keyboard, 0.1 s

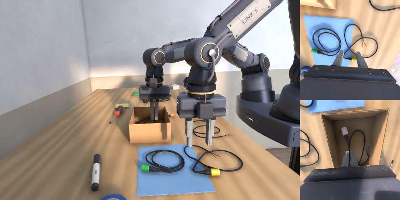R 7 233 656, -4 100 -2, -100 -4 -3, 3. L 121 224 427, 0 100 0, 100 0 4, 40. Camera 289, -1 25 97, 100 4 0

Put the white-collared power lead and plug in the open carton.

R> d2 f9 w1 x3
